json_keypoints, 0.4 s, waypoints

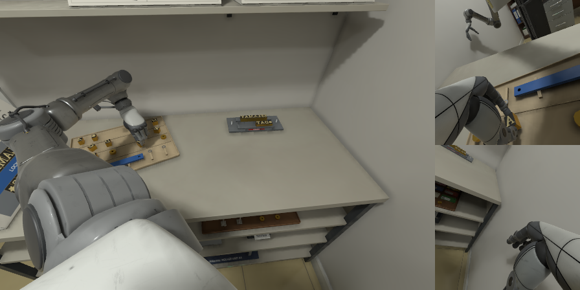R 468 -331 912, 0 0 -100, 91 42 0, 104, tips 9 -10 133, 25 112 135, 6 113 135, -11 113 131. L 230 739 837, 0 0 -100, -16 99 0, 9, tips 16 -32 133, 17 -68 135, 7 -47 76, -11 -44 68. Base. Head 50 43. Camera 106 66 1373, 47 56 -68, 77 -64 0
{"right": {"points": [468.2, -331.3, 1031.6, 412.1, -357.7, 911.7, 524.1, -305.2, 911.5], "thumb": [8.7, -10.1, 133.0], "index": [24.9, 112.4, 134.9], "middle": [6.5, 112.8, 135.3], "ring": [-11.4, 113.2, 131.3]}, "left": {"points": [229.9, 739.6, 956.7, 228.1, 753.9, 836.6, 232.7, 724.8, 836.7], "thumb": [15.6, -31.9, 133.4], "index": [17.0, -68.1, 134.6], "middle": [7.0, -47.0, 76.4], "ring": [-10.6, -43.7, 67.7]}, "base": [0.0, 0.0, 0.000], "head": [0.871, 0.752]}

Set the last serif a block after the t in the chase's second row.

{"right": {"points": [467.2, -332.5, 1031.6, 411.9, -358.8, 911.3, 523.5, -305.5, 911.9], "thumb": [8.8, -9.9, 133.1], "index": [24.9, 112.2, 134.9], "middle": [6.5, 112.7, 135.4], "ring": [-11.4, 113.1, 131.4]}, "left": {"points": [289.9, 725.2, 996.0, 285.9, 734.4, 876.0, 293.9, 716.0, 876.0], "thumb": [16.4, -46.3, 129.0], "index": [19.0, -53.0, 129.6], "middle": [7.0, -47.0, 72.5], "ring": [-10.6, -44.8, 62.6]}, "base": [0.0, 0.0, 0.001]}
